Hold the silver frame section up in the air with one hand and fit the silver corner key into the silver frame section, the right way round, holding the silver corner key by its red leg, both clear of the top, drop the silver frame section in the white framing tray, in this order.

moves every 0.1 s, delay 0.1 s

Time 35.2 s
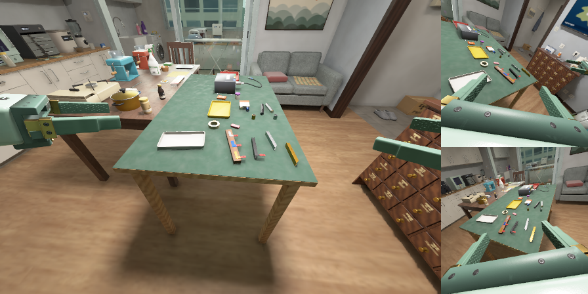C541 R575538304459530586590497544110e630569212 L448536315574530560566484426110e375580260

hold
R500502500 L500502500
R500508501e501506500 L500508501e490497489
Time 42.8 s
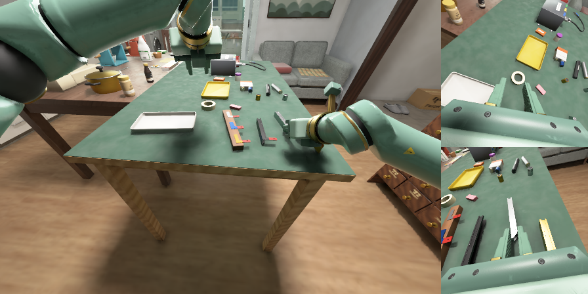C541 R554567349493556582600501508012e613550260 L483531373489571570599500516036e426511303

hold
hold
R500492499 L502499499499499500500
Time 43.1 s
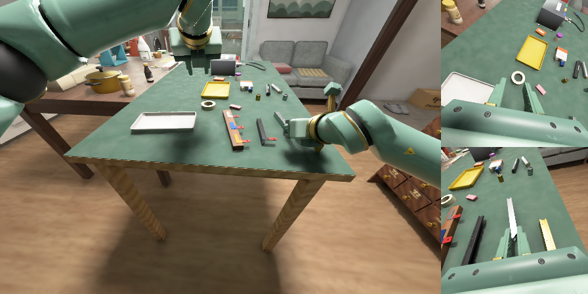C541 R554567349493556582600501508011e613550260 L483531373489571570599500516036e426512303

R498483499 L504500498497498499500
R490472499500498500500 L506501497495496498500e511492498
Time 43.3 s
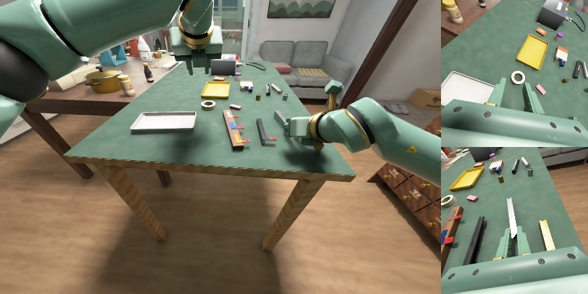C541 R553564349493556582600501508011e613549261 L484532373488572568598500518036e428511303

R478466500500496500500 L507502497493495498500e517487497
R464470500500493500500 L509503497492494498500e520487496
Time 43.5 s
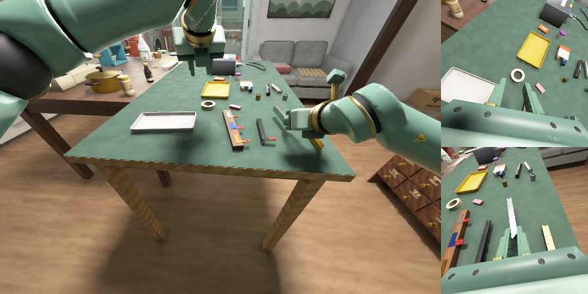C541 R549557350490556582599501511011e611545263 L486533372487576564598499521036e431509302

R454479501501491500500 L510503497492494497500
R448483501501489500500 L510504497492494497500
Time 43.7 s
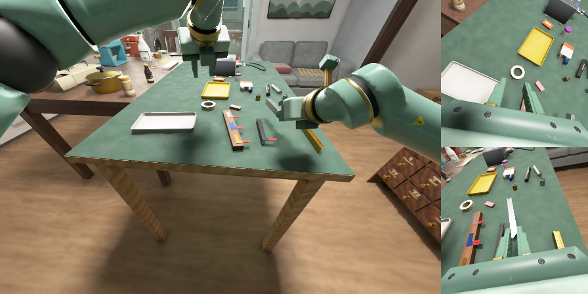C541 R540553350485556581598501517011e606542268 L488534372485580558597499526036e436507302

R446484501501489500500 L510503496491494497500
R447485500501490500500 L510502496491493498500
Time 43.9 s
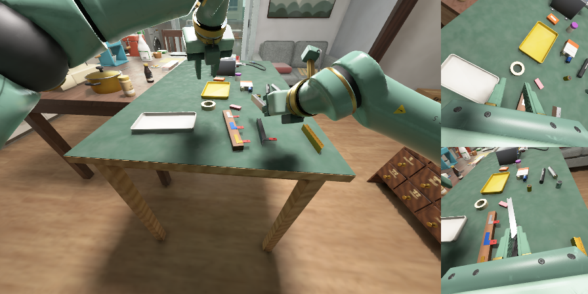C541 R528549350479556580597500525011e600541273 L490535371484584552595499531036e441507301

R448486500500490500500 L510502496492493498500
R452487500500490500500 L509503497493494498500
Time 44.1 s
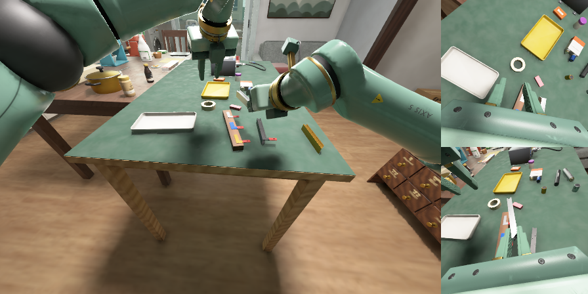C541 R517547351473556578595500532011e593539277 L492535370483587546593500536036e447506301

R459488499501491500500 L508502497494495498500
R471491499501494500500 L506501497496497498500
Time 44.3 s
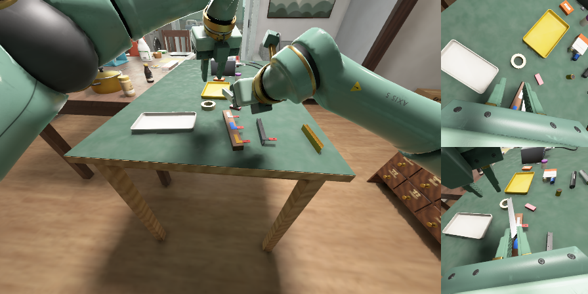C541 R508545351468556576592500538011e587537280 L494536370483590541592500540036e452507300

R483494499 L504500498498498499500
R491496499500498500500 L501499499499499500500
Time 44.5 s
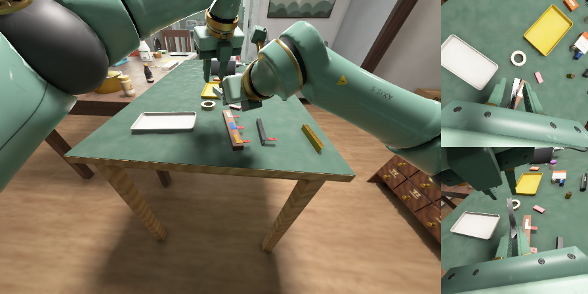C541 R504543351467556576591500540011e584536281 L495536370483591539591500541036e454507300

hold
L500499499
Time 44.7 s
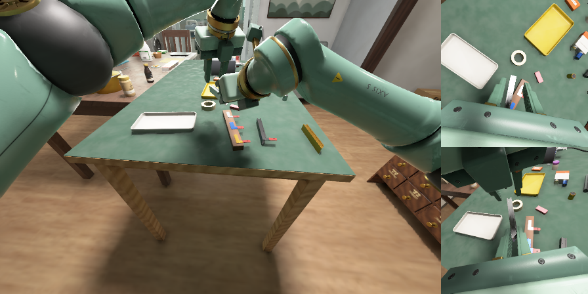C541 R503543351466556575591500542011e584536281 L495536370482591538591500541036e455507300

hold
hold
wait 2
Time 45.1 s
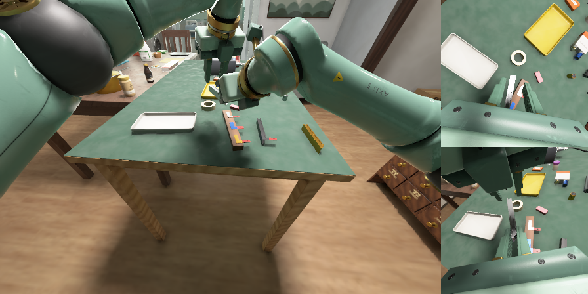C541 R503543351466556575591500542011e584536281 L495536370482591538591500541036e455507300

R501499500
hold
hold
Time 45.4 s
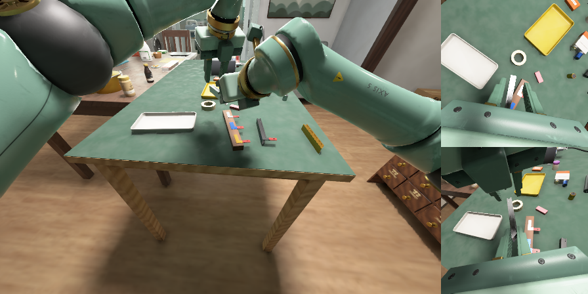C541 R503543351466556575591500542011e584536281 L495536370482591538591500541036e455507300

hold
L498502499
L497505499500499499500
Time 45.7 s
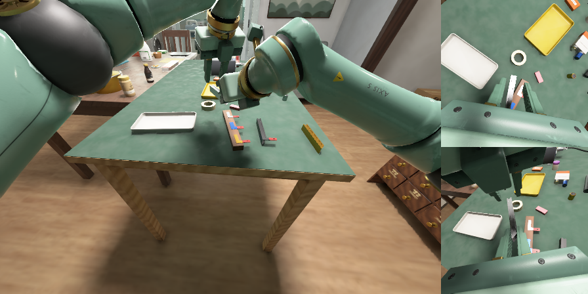C541 R503543351466556575591500542011e584536281 L495536370482591538591500541036e454507300

L497509501
L497511502500499499500
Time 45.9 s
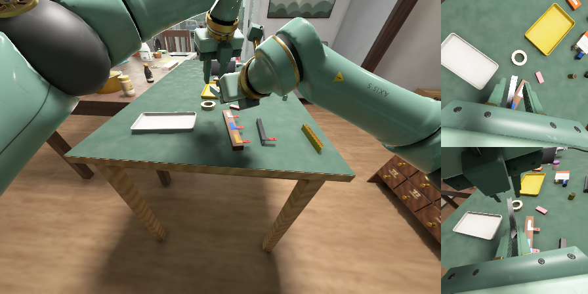C541 R503543351466556575591500542011e584536281 L494538370483591538591500542036e453508301

L497511503500499500500
L497509503
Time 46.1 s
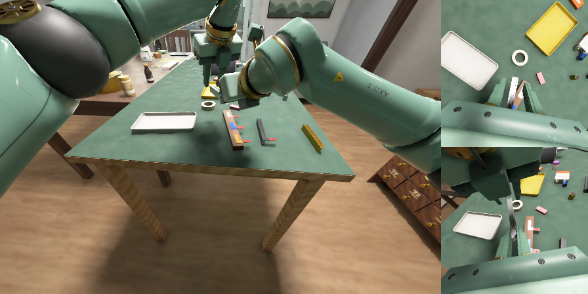C541 R503543351466556575591500542011e584536281 L494541370483591538591499542036e451509301

L499507502
L499504501
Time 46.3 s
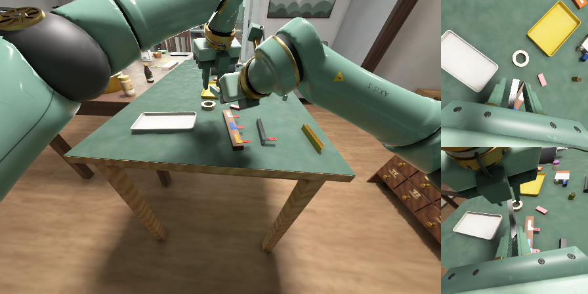C541 R503543351466556575591500541011e584536281 L493543371482591538590500543036e451511302

hold
hold
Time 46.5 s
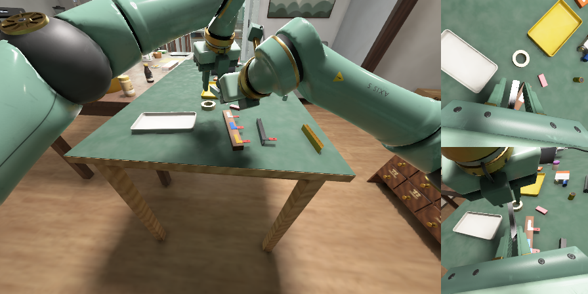C541 R503543351466556575591500541011e584536281 L493544372482591538590500543036e451511302

L500499499500500500464
L500499499
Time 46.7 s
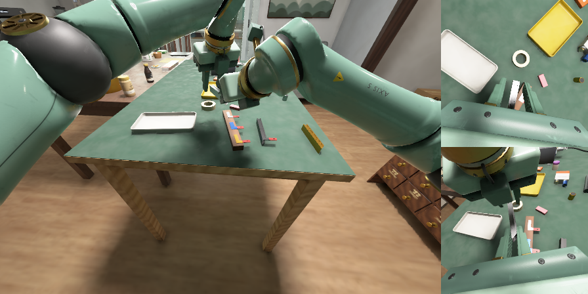C541 R503543351466556575591500542011e584536281 L493544372482591538590500543036e451511302

hold
hold
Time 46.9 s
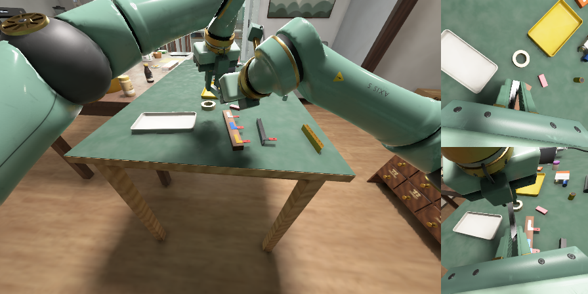C541 R503543351466556575591500542011e584536281 L493544372482591538590500543012e451511302

hold
hold
R500499499500501500518
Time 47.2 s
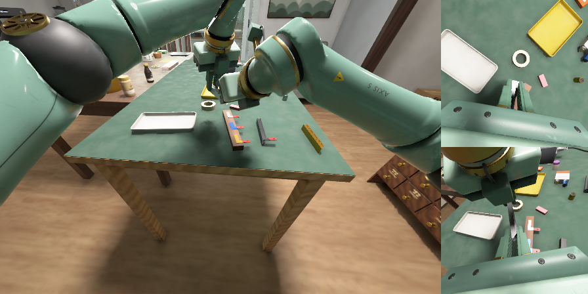C541 R503543351466556575591500542011e584536281 L493544372482591538590500543012e451511302

hold
hold
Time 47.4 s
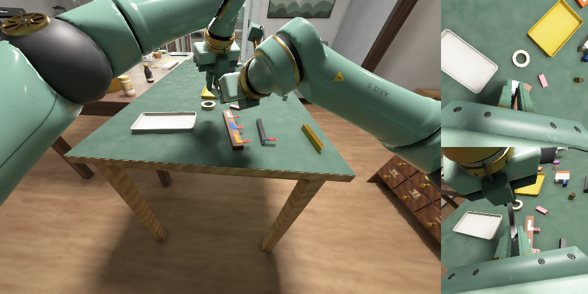C541 R503543351466556575591500541029e584536281 L493544371482591538590500543012e451511302

hold
R502499496
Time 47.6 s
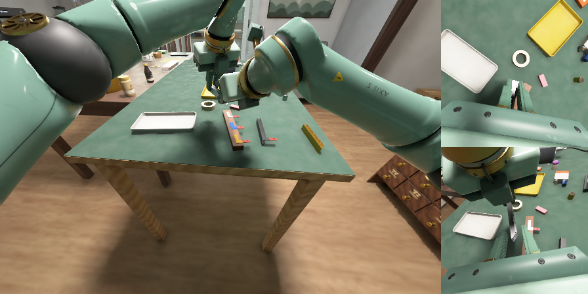C541 R503543351466556576591500541029e584536281 L493544371482591538590500543012e451511302

R504498490
R509498484501497500500
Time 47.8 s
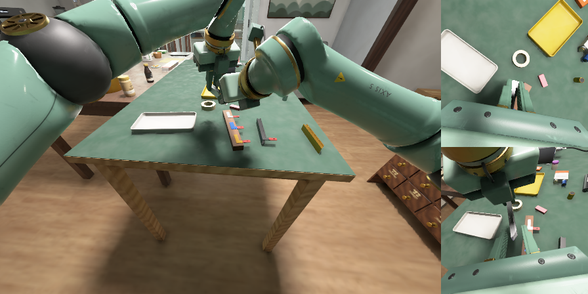C541 R504543349466556576591500541029e585536280 L493544371482591538590500543012e451511302

R514500480501494500500
R515504486500490500500
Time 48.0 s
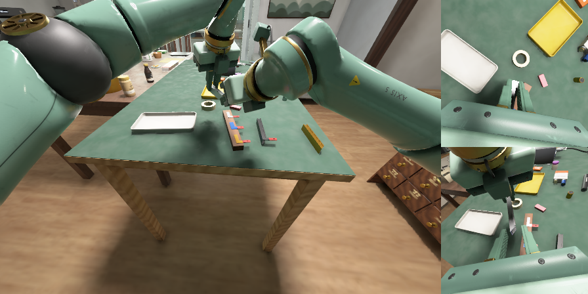C541 R507543345463555575590500545029e590537278 L493544372482591538590500543012e451511302

R512507500499485500500
R508509511499483499492
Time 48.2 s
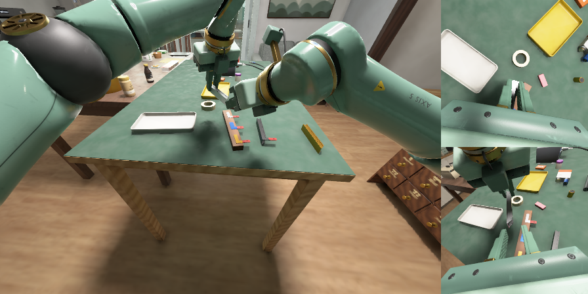C541 R510545345456556570584500554029e594541276 L493544372482591538590500543012e451511302

R507509516500482500500
R506508517500482500500
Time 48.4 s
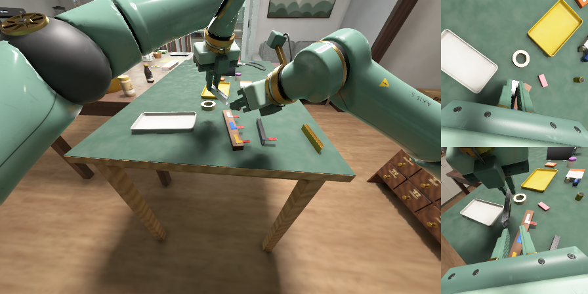C541 R511547348447557563577500564021e595543276 L493544372482591538590500543012e451511302

R507508518500482500500
R506509517500483500500
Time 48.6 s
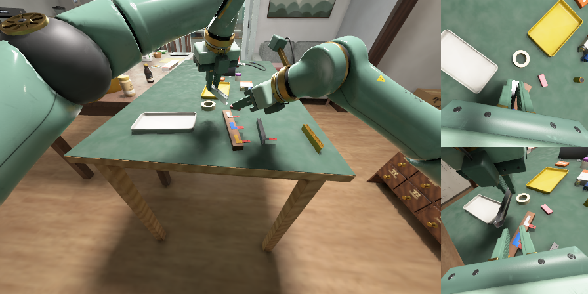C541 R513549352439557556568500574021e594545276 L493544371482591538590500543012e451511302

R507509517501483500500
R507508517501483500500
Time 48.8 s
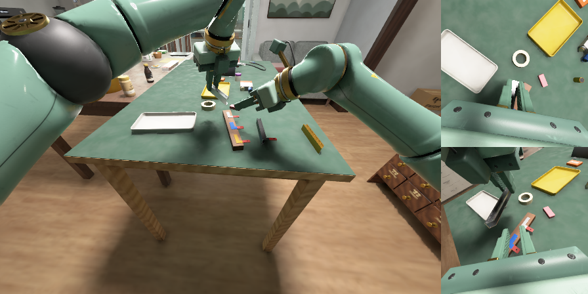C541 R514551356433557548558500582021e592546277 L493544371482591538590500543012e451511302

R507509517500482500500
R506508516500483500500
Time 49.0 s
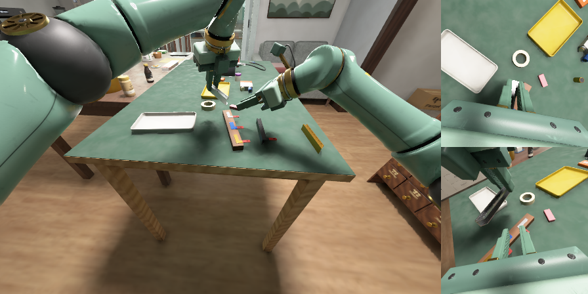C541 R516553360427557538546501589021e588545279 L493544371482591538590500543012e451511302

R506507515501486500500
R505505511501489499500
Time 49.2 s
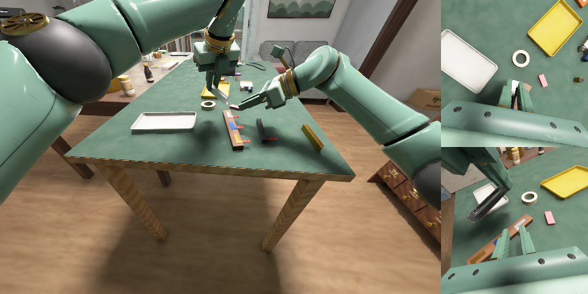C541 R517555363423557530536501593021e583543281 L493544371482591538590500543012e451511302

R503503507501493499500
R502501503501496500500
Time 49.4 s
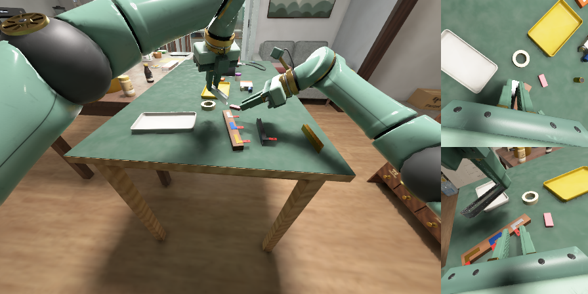C541 R518556365422557525531500595021e578541283 L493544371482591538590500543012e451511302

R501500501
hold
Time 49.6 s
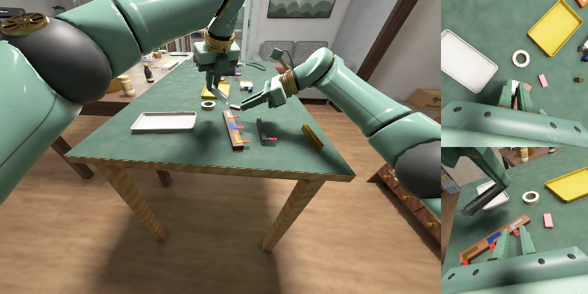C541 R518556365421556524529500596021e577540283 L493544371482591538590500543012e451511302

hold
R498503500500500499500
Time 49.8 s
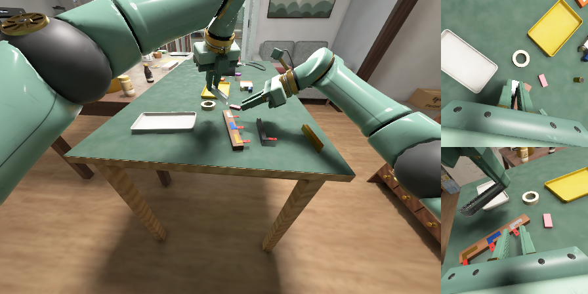C541 R518556365421557524529500596021e577540283 L493544371482591538590500543012e451511302

R497509500
R495514501499500499500
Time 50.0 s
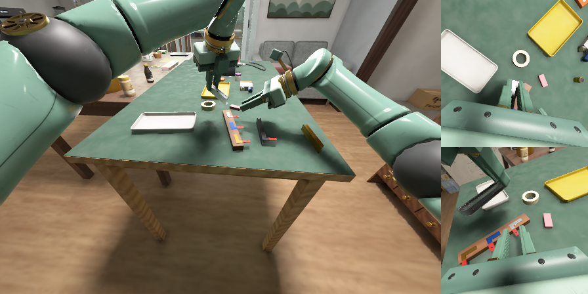C541 R517558366422557524529500596021e576541283 L493544372482591538590500543012e451511302

R493517502
R492516502
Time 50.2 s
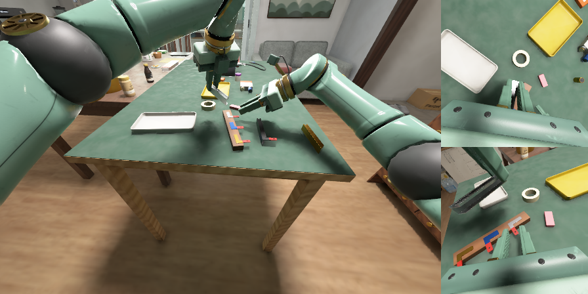C541 R516562366422558523529500596021e575542284 L493544371482591538590500543012e451511302

R493514501
R495509501
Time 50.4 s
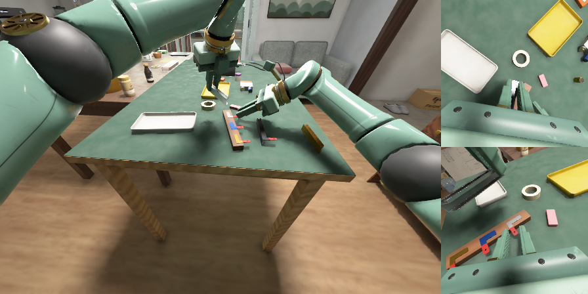C541 R515565367422558523529501596021e573544284 L493544371482591538590500543012e451511302

R496505500
hold
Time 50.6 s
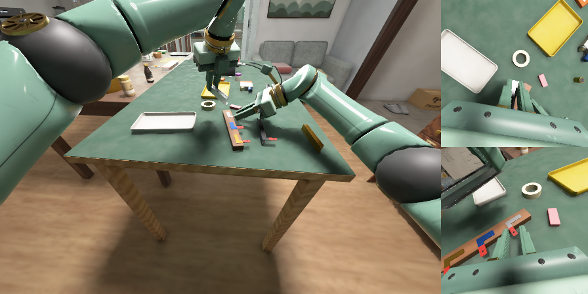C541 R514566367422558524529500596021e573544284 L493544371482591538590500543012e451511302

R500500499
hold
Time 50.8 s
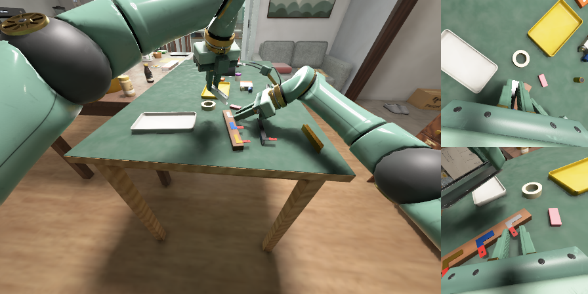C541 R514567367422558524529500596021e573545284 L493544371482591538590500543012e451511302

R500499499500500500478
hold
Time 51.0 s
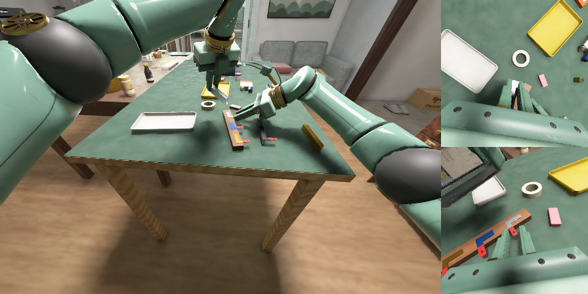C541 R514567367422558524529500596009e573545284 L493544371482591538590500543012e451511302

hold
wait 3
R501492499 L500494499
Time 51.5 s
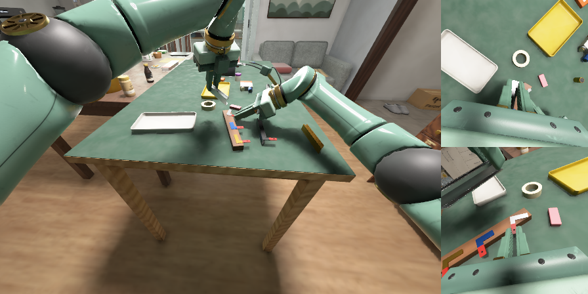C541 R514567367422558523529500596009e573545284 L493544372482591538590500543012e451511302

R502484498 L500487499
R503472492501498498500 L500477498502501500500
